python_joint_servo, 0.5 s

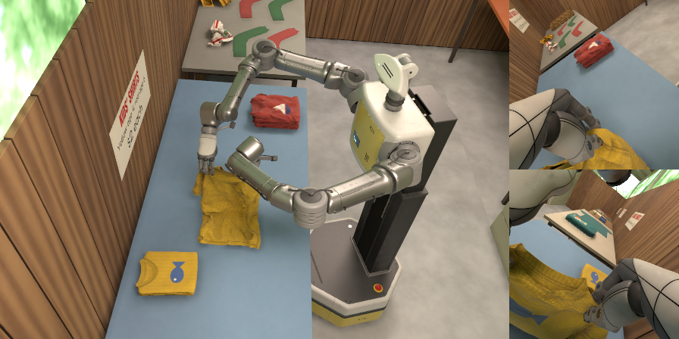R joints 84 55 -85 95 112 -33 -24, 711 -98 227, 6 15 -99, 35 92 16, 0, tips 18 45 135, 27 55 136, 7 55 136, -12 51 131. L joints 86 37 -83 86 -67 58 136, 548 -48 225, 3 15 -99, 20 97 15, 0, tips 19 -52 131, 26 -65 137, 5 -58 136, -11 -53 132. Torso joints 743. Base. Camera 877 1109 1590, -19 -64 -74, -97 23 4
right.servo_j([1.465, 0.960, -1.480, 1.653, 1.955, -0.577, -0.417])
right.gripper.move(0.000)
right.move_thumb(0.018, 0.045, 0.135)
right.move_index(0.027, 0.055, 0.136)
right.move_middle(0.007, 0.055, 0.136)
right.move_ring(-0.012, 0.051, 0.131)
left.servo_j([1.510, 0.646, -1.452, 1.492, -1.170, 1.015, 2.373])
left.gripper.move(0.000)
left.move_thumb(0.019, -0.052, 0.131)
left.move_index(0.026, -0.065, 0.137)
left.move_middle(0.005, -0.058, 0.136)
left.move_ring(-0.011, -0.053, 0.132)
torso.move(0.743)
base.move(0.000, 0.000, 0.000)

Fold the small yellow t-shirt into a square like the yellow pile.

right.servo_j([1.309, 1.051, -1.422, 1.679, 2.031, -0.536, -0.627])
right.move_thumb(0.025, 0.092, 0.106)
right.move_index(0.017, 0.026, 0.120)
right.move_middle(0.005, 0.039, 0.127)
right.move_ring(-0.012, 0.052, 0.131)
left.servo_j([1.521, 0.474, -1.526, 1.411, -1.247, 0.958, 2.472])
left.move_thumb(0.023, -0.085, 0.109)
left.move_index(0.020, -0.034, 0.122)
left.move_middle(0.005, -0.045, 0.128)
